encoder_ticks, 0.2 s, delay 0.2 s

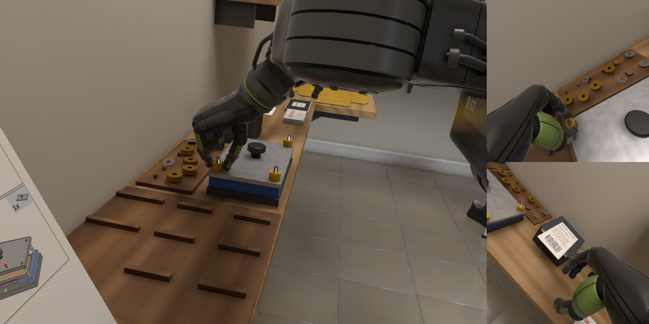R joints 120 96 -110 127 82 -65 18, 384 -365 113, 0 0 -100, 97 26 0, 43, tips 15 18 125, 24 75 126, 6 76 125, -10 40 66, -22 39 60. L joints 99 32 -105 115 54 -67 97, 484 38 60, 1 -17 -99, -100 1 -1, 5, tips 15 -34 124, 16 -61 125, 7 -45 63, -10 -42 56, -22 -42 51. Torso joints 333. Base. Camera 330 717 327, 15 -92 -35, -98 -20 10
3416,3145,796,3490,2985,1313,2251,43,15,18,125,24,75,126,6,76,125,-10,40,66,-22,39,60,3177,2409,853,3355,2661,1287,3151,5,15,-34,124,16,-61,125,7,-45,63,-10,-42,56,-22,-42,51,333,0,0,2048

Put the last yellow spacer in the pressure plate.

3416,3145,796,3490,2985,1313,2251,42,15,18,125,24,76,125,6,76,125,-10,40,66,-21,39,60,3176,2408,853,3354,2659,1287,3152,4,15,-33,124,16,-62,125,7,-45,63,-10,-41,56,-21,-41,51,333,0,0,2048
